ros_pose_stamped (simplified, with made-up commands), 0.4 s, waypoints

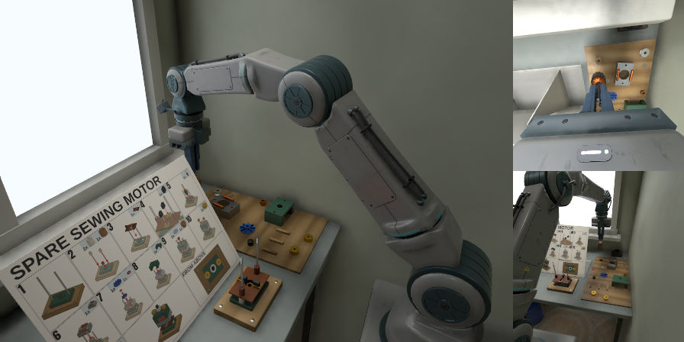R 662 -138 195, 0 0 -100, -3 -100 0, 7. Base. Camera 173 511 626, 37 -79 -48, -90 -43 1
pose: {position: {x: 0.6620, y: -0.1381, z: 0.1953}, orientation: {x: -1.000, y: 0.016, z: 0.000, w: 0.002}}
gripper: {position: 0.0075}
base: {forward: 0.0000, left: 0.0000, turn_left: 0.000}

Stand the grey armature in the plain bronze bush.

pose: {position: {x: 0.5417, y: -0.1043, z: 0.3071}, orientation: {x: -1.000, y: 0.015, z: 0.001, w: 0.001}}
gripper: {position: 0.0000}
